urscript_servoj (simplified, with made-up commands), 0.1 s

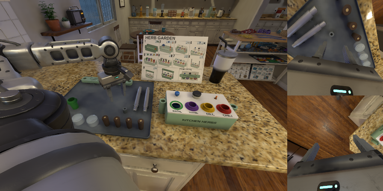R joints 152 57 -125 97 -57 106 -145, 380 -319 340, 0 0 -100, 0 100 0, 110. L joints 79 101 -77 125 93 -90 109, 282 419 114, -1 0 -100, -100 9 1, 52. Torso joints 470. Base. Head 46 40. Camera 99 61 438, 53 55 -64, 72 -69 0
right: servoj([2.6455, 0.9893, -2.1766, 1.6887, -1.0000, 1.8455, -2.5365])
right: rq_move(0)
left: servoj([1.3776, 1.7702, -1.3523, 2.1849, 1.6205, -1.5787, 1.8951])
left: rq_move(135)
set_torso([0.470])
set_base([0.000, 0.000, 0.0000])
set_head([0.8041, 0.6978])

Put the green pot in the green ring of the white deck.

left: servoj([1.4194, 1.9241, -1.4271, 2.1616, 1.6139, -1.5510, 1.7180])
set_base([0.000, 0.000, 0.0001])
